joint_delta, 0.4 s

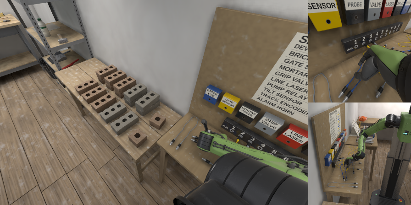R joints -32 51 107 -86 164, 270 -539 935, 45 -31 -83, -62 -78 -4, 15, tips 15 26 124, 15 68 125, 6 44 74, -10 40 66. Torso joints 867. Base. Head -34 46. Camera 117 -46 1624, 58 -39 -72, -56 -83 0

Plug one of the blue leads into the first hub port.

R471521439689427499t499500500i500500500m500500500r500500500 B500500500
